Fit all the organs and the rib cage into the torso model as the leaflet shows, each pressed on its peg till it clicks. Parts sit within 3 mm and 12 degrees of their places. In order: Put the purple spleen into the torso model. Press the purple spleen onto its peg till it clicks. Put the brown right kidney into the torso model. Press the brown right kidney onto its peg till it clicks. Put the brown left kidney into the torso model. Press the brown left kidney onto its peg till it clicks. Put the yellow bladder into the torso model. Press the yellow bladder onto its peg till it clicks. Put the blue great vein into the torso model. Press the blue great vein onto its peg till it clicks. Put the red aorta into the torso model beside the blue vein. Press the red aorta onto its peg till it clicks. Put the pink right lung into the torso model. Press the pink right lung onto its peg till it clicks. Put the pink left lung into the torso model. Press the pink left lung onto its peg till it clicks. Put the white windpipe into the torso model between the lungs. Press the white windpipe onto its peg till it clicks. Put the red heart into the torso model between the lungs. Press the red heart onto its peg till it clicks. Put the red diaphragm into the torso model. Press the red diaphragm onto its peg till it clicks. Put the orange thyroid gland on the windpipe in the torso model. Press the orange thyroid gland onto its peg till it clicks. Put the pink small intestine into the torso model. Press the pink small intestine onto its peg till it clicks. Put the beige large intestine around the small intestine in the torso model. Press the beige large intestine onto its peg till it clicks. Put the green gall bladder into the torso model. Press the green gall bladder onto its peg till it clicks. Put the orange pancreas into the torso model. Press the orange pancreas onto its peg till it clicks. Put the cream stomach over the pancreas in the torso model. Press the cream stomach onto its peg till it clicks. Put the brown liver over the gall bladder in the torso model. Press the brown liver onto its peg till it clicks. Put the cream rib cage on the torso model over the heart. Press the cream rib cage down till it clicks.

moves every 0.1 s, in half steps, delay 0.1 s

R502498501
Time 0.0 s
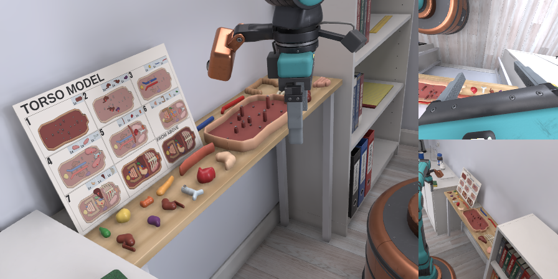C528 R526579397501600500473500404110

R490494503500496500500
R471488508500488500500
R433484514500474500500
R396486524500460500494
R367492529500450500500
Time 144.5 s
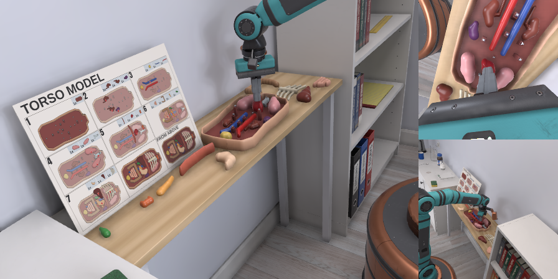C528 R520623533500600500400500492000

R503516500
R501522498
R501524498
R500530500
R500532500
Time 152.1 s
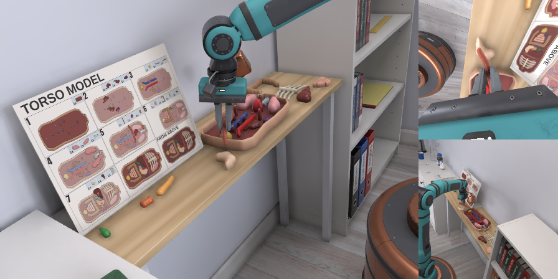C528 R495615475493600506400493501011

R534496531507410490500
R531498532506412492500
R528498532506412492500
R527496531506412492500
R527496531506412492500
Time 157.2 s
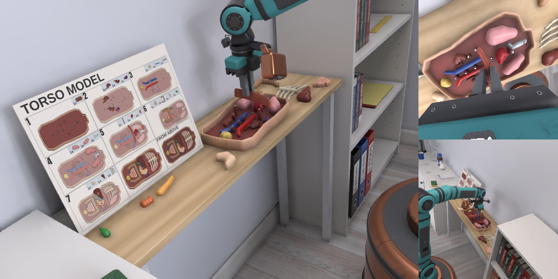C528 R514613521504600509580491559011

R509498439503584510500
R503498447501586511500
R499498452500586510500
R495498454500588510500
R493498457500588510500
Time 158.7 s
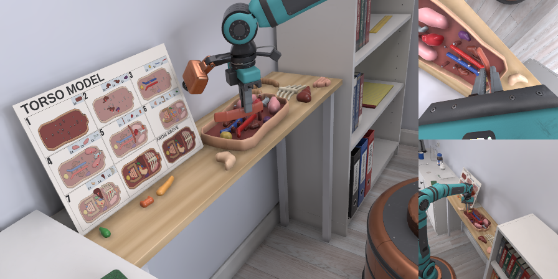C528 R509613492500600507518507402011

R483496469498590509500
R482496468498588509500
R480496467498588509500
R479498469498588509500
R478498470495590509500
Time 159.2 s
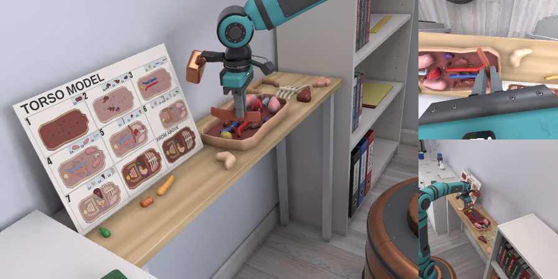C528 R505613486498600507457505410011

R478498470495590509500
R476498469495590509500
R476496469497590508500
R473496469495590506500
R470498470494590508500
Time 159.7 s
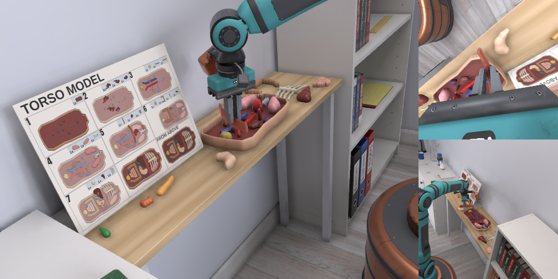C528 R499613479496600507409499458011

R468498470494588508500
R463498469494588508500
R456496469494590508500
R445500470494586508500
R415506475495570506500
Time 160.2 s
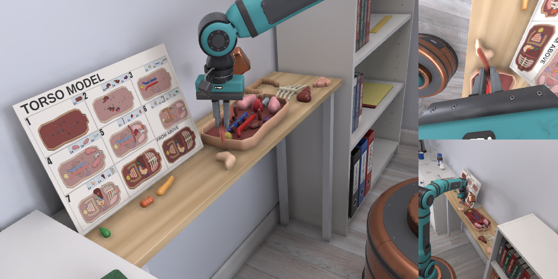C528 R490613471494600506405493531011

R391518482495550504500
R395552490496528502500
R421582495
R460584500
R483564499
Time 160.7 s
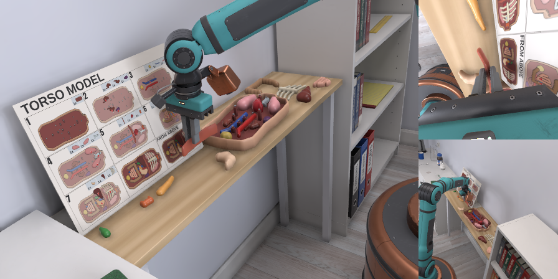C528 R470623468494600505419492558011

R497540500
R502526501
R502516501
R502510501
hold
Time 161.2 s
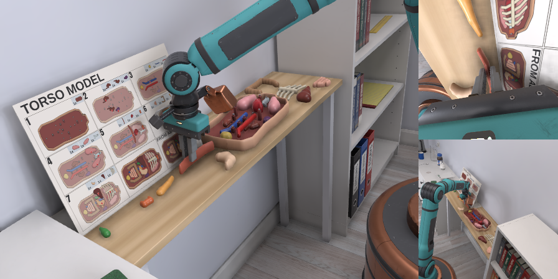C528 R469631468494600505419492558011

hold
hold
R502498501500500500511
hold
hold
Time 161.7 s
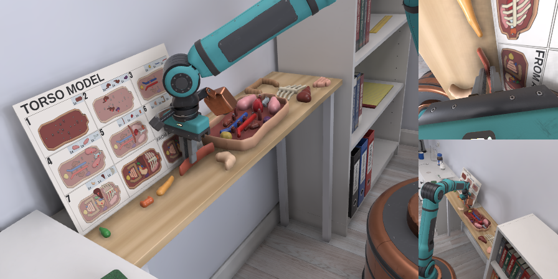C528 R469632468494600505419492558021

hold
R503492502
R503478502
R508460506498504503500
R522448524485514513500
R540448543469526524500
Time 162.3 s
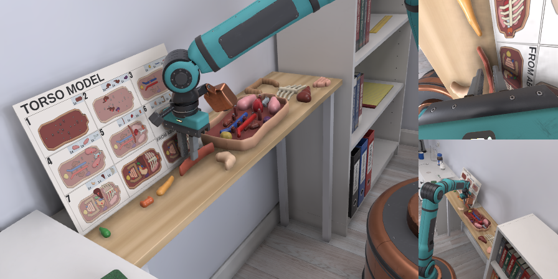C528 R470627469492600503421491560022

R552464560457534530500
R552484560454536530503
R541506549462528524500
R529516535473520515500
R517518518485510506500
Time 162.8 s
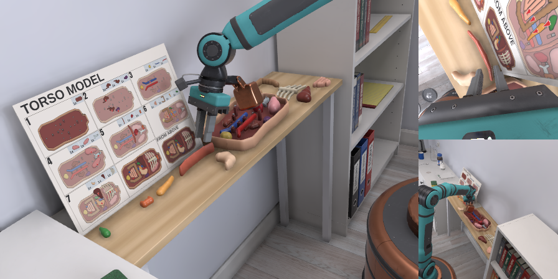C528 R479624480470593479438498578025

R510516507493504502500
hold
hold
hold
hold
R502498501
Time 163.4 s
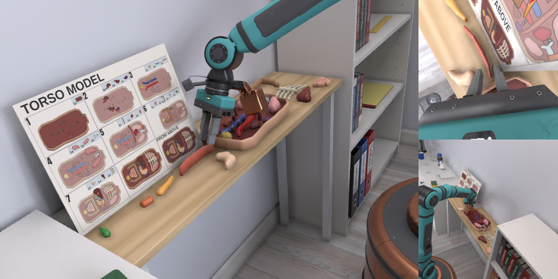C528 R480627481469592476439500579025

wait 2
R500512500500498500492
R498524499
R498530499
R501520498
R503508500
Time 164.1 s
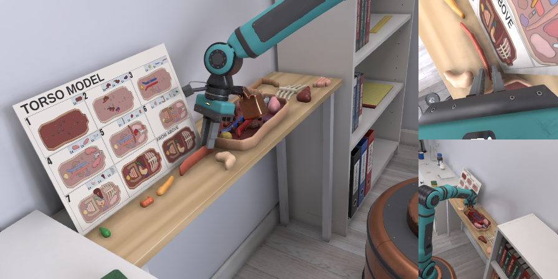C528 R480631481469592476438500579017

hold
hold
hold
R502498501500500500497
hold
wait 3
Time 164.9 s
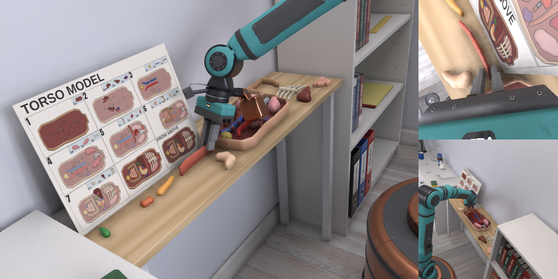C528 R480632481469592476438500579014

R501496498500500500497
hold
R501496498500500500497
R502498501
hold
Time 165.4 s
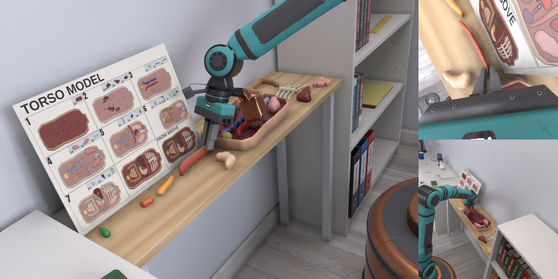C528 R480632481469592476438500579009

R502494501
R503474500502498501500
R504448501502494501496
R508408506508482506500
R516382512515466509500
R522380517525444514508
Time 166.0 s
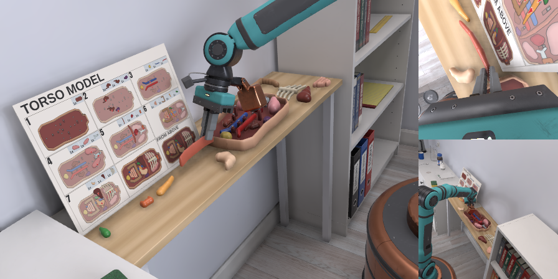C528 R480619482469592477431495572008

R529400522532430514500
R529428525536422515500
R529448525538420516500
R530462526536420515508
R530472526537418514500
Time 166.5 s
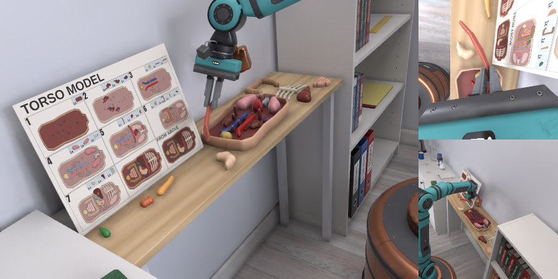C528 R487603487470594484406473519009

R530480526536418512500
R530488526537418511500
R532492524535418510500
R532494524537418508500
R532496524538418506500
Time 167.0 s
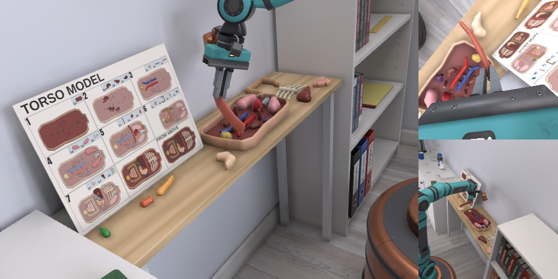C528 R492600492470595490415469458009

R530498526536420505500
R530496526535418504500
R530496526536418502500
R530498526537418501500
R530498526536418500500
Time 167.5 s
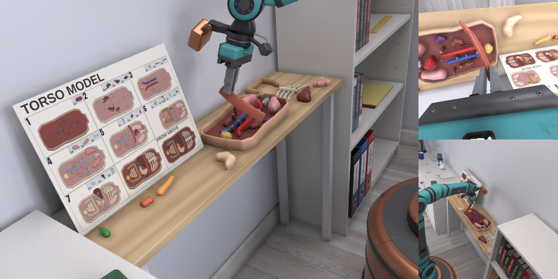C528 R499600498471596499464488407009

R530498526534418498500
R530496526535416497500
R532498524536416495500
R532498524535416494500
R532498524536418492500
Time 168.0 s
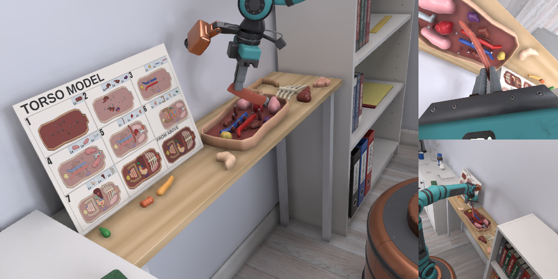C528 R506600504471596507527515405009

R530496526535418491500
R530496526536418490500
R530498526534418488500
R532500524535418487500
R532500524535418487500
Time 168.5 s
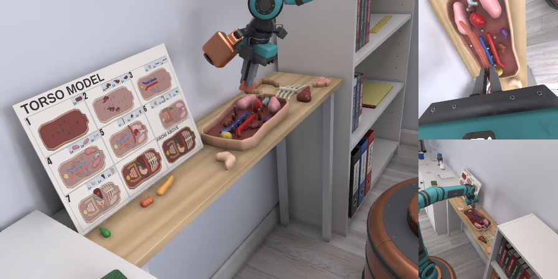C528 R512600509472595513575530441009

R530504526535418484500
R530508526533418483500
R530512526535418481500
R532516524535418481500
R532526524536420480500
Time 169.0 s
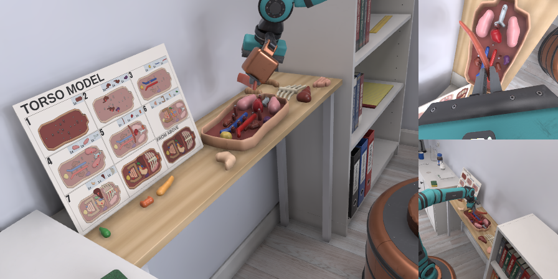C528 R518602515472594521596527505009

R529536525534422478500
R527556524533426477500
R526570522529432479500
R520572513519452485500
R512560507512472491500
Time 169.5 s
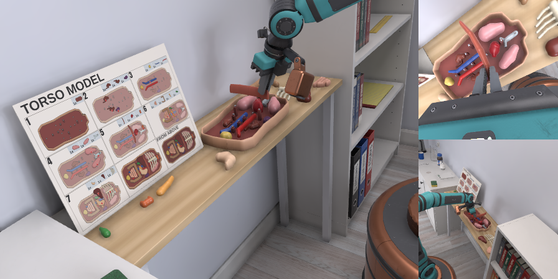C528 R524615520473592528577503564009

R506542502
R503528500
hold
R503502500500500500500
hold
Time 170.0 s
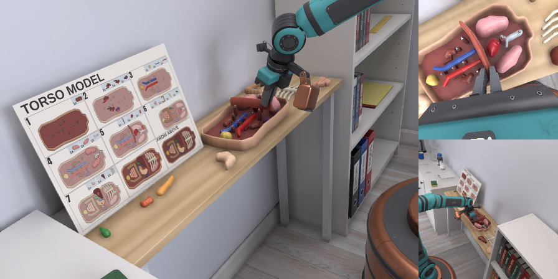C528 R525622521474592529574500567009

hold
R500498500
R500498500502498501500
hold
hold
R503498500500500500500
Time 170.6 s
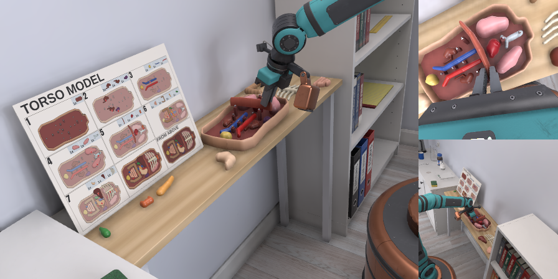C528 R525622521473592529573500568009

hold
R501498498
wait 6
R501498498
hold
hold
R502508501
R502518501
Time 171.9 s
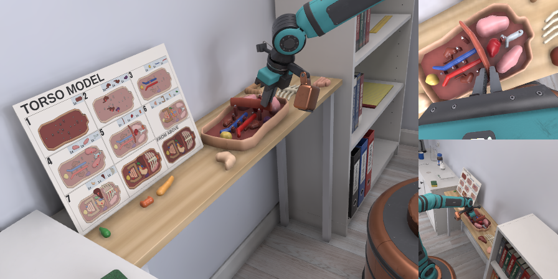C528 R525622521473592529573500568009

R502524501
R501520498
R501514498
R501510498
R501508498
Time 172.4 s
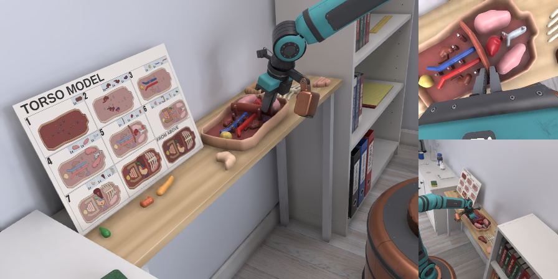C528 R525627521473592529573500568009

R503506500
hold
hold
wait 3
R500500500500500500510
R500500500500500500507
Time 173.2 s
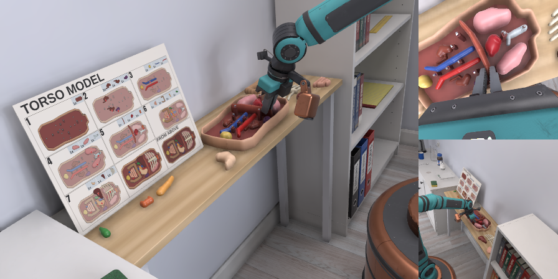C528 R525628521473592529573500568009

hold
hold
R503488500
R503472500498500499500
R494464505493500492500
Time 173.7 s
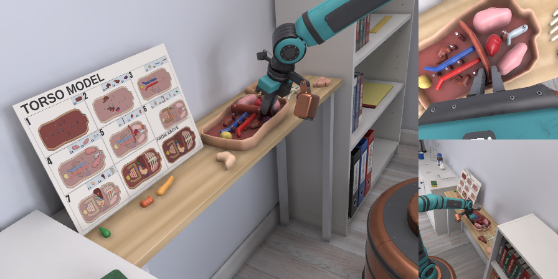C528 R525627521473592529573500568016

R478468516481500483500
R464482528471500472500
R457492533463500466500
R461500531466500469484
R469506524472500474500
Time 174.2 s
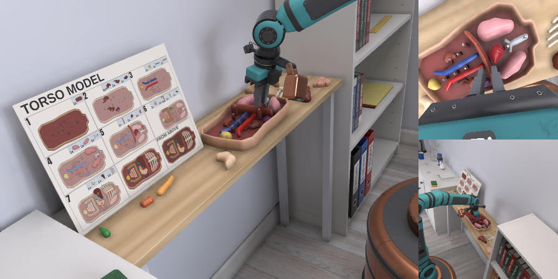C528 R520622524487598514573500568016

R482510517481500483500
R491510508490500490500
R498512503
R501518498
R501524498
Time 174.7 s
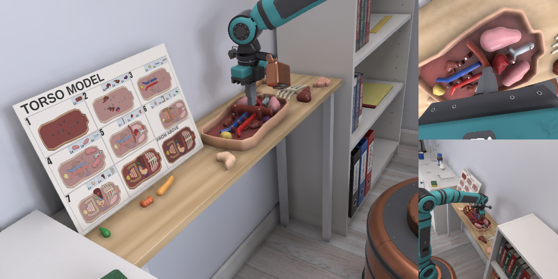C528 R515625528500600500573500568000

R501528498
R501532498
hold
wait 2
R501516498
R501504498
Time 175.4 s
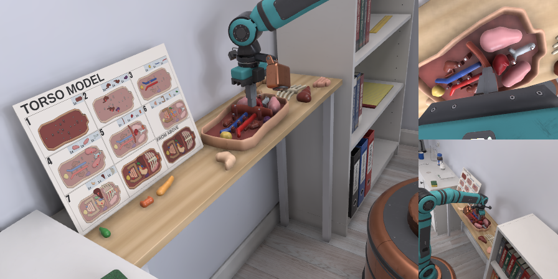C528 R515625528500600500573500568000

R501500498
hold
hold
R499478494500500503500
R491458485502500504500
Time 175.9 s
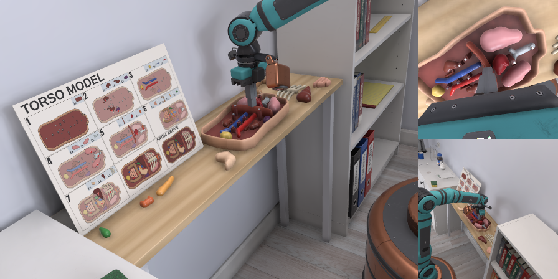C528 R515625528500600500573500568000

R469440456504500505500
R446442423507498508500
R424460391510498510500
R413478377511498511510
R408492371510498513509
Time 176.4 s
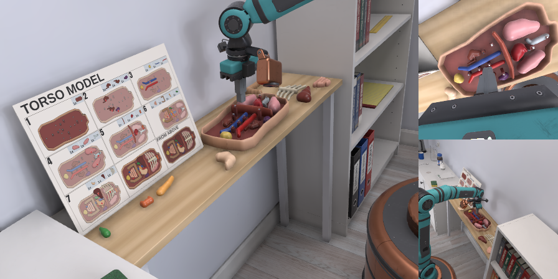C528 R505615514495600505573500569000

R406496370510496513511
R406498370510496513500
R407496368510498513515
R406498370510498513500
R406498370509498512509
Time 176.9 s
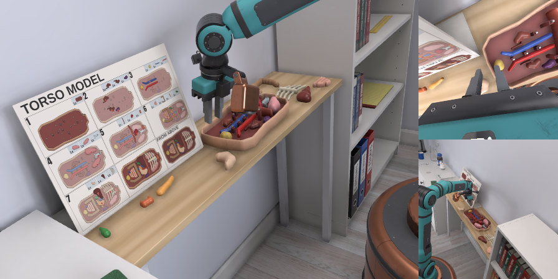C528 R482615483486598514571500570027

R406498370509496512500
R406496370510496513504
R406496370510496513500
R406498370510498513500
R406504372510498513500
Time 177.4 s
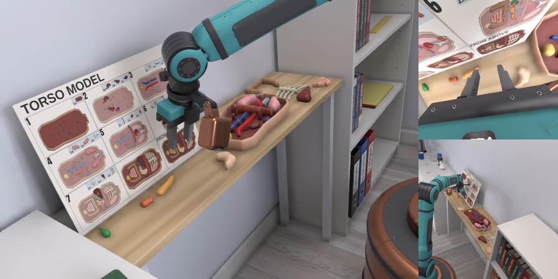C528 R461614455478595522570500571040

R408514377510498513500
R423540393510496510500
R441564416507498508500
R463570449504498505500
R481560475
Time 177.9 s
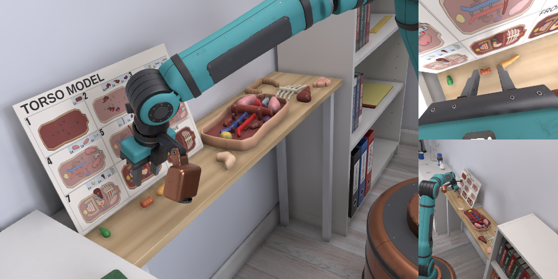C528 R446622434472592528569499572040

R495540494
R501526498
hold
hold
R502498501
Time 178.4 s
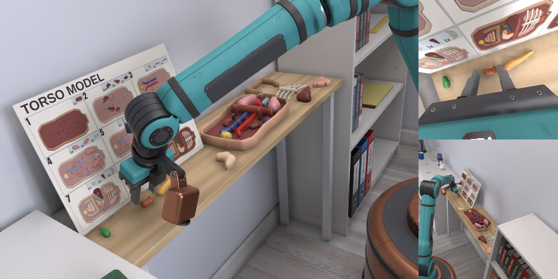C528 R444631432471591528569500572040

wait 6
R503496502
hold
hold
R502496501
hold
hold
R502508504
R501518506
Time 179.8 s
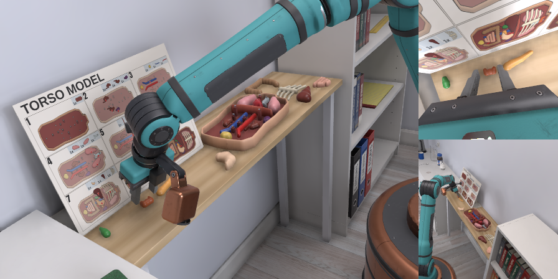C528 R444630432471591528569500572040

R501522506
R502516504
hold
hold
hold
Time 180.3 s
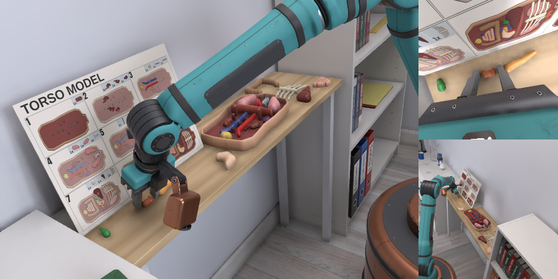C528 R444634432471591528569500572040

R502496501500500500497
R502496501500500500496
hold
R502498501500500500497
hold
R502498501499500502497
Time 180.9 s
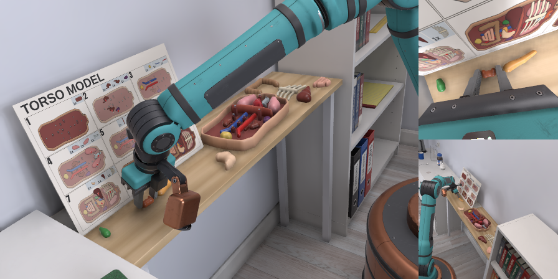C528 R444634433471591528569500572033

hold
R503496500500500500497
R503492500
R502474501
R505450506
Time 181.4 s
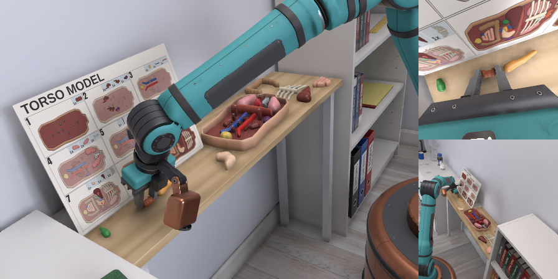C528 R444634432471591528569500572031

R515414519499506502500
R531392539497512500500
R552398570494524498500
R573424602492532497500
R587460623492540497500
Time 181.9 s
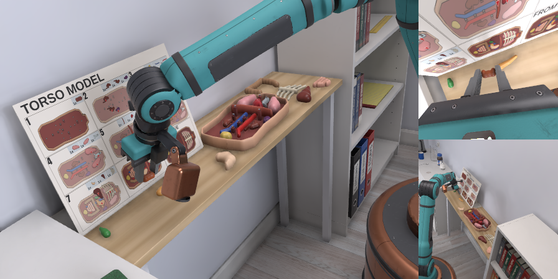C528 R450616440474592529575501566031

R594482630492542497500
R596496632494544495500
R597500633495544496500
R597498633497546498500
R599498634498546496500
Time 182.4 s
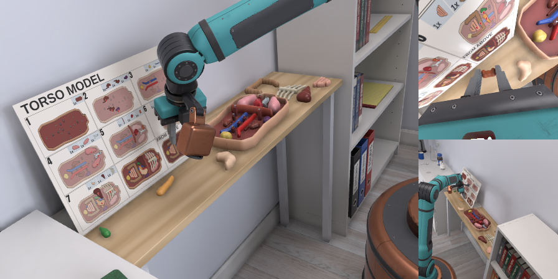C528 R470613469485594530592502539031

R598498636498546496500
R596498634500544497500
R596496634501544498500
R597498633502544497500
R597498633504546495500
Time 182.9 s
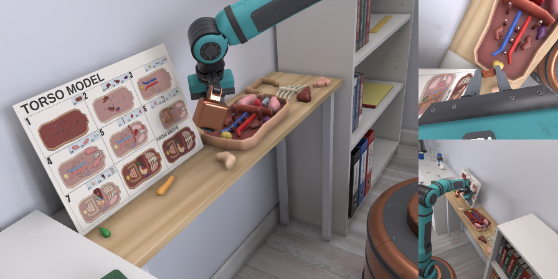C528 R491613498498595532600501506031

R597498633505546496500
R597498633505544496500
R596498634507544498500
R596498634507544498500
R596502632510544497500
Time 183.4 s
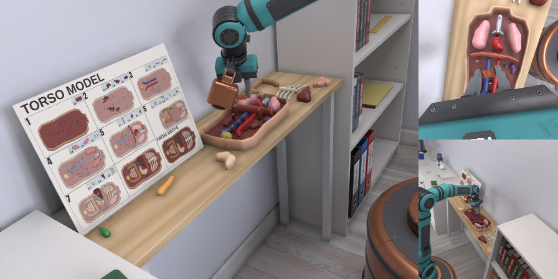C528 R512613527511594533596499472031

R587518620510540497500
R575534603510534497500
R551546572508522499500
R530546540506512499500
R512536517
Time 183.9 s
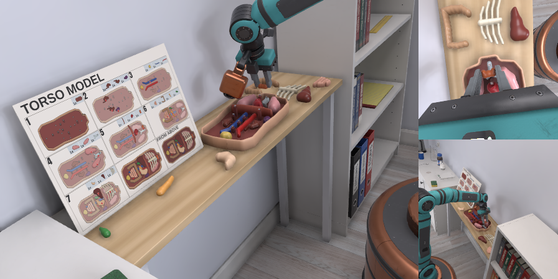C528 R529619549521592534585500448031

R504526505
hold
hold
hold
hold
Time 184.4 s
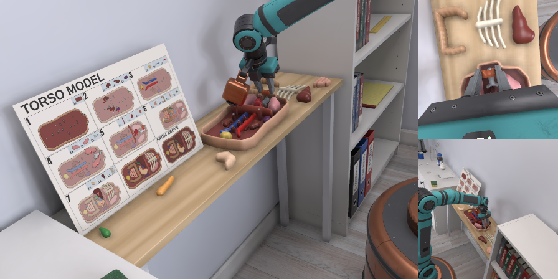C528 R529624551521591535585500447031

R501498498
hold
hold
hold
hold
hold
hold
R500498497
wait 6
R503500500500502500500
R504502501
R504506501
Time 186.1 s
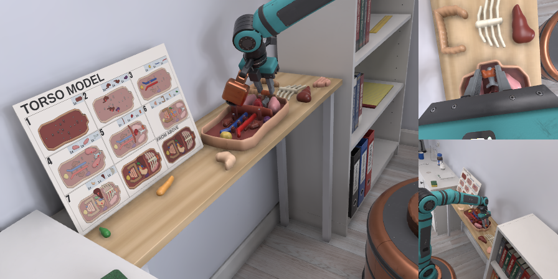C528 R529624550522591534585500447031

R503508500
R501510498
R501510498
R501508498
R503504500
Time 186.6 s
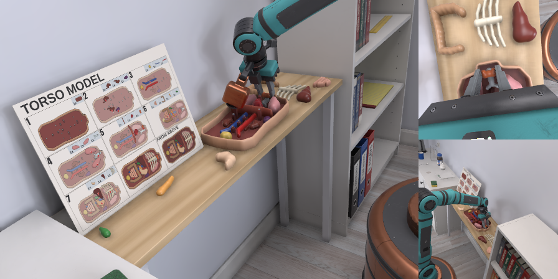C528 R529627550522591534584500447031

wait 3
R501500498
hold
hold
R501500498500500500512
hold
hold
